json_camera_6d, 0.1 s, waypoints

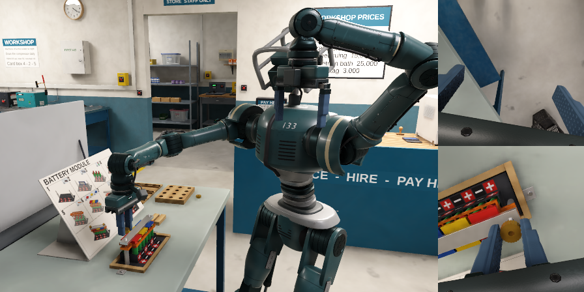R -287 254 1006, -1 97 23, -37 21 -90, 24. L 187 -64 766, -1 97 23, 63 19 -76, 110. Base. Camera 610, 1 -97 -23
{"right": {"position": [-0.287, 0.254, 1.006], "rotation": [0.928, 0.098, -0.359, -0.372, 0.213, -0.904], "gripper": 0.024}, "left": {"position": [0.187, -0.064, 0.766], "rotation": [0.778, -0.141, 0.612, 0.628, 0.186, -0.756], "gripper": 0.110}, "base": [0.000, 0.000, 0.000]}

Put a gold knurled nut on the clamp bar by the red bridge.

{"right": {"position": [-0.288, 0.272, 1.010], "rotation": [0.927, 0.100, -0.361, -0.374, 0.207, -0.904], "gripper": 0.000}, "left": {"position": [0.187, -0.064, 0.766], "rotation": [0.778, -0.141, 0.612, 0.628, 0.186, -0.756], "gripper": 0.110}, "base": [0.000, 0.000, 0.001]}
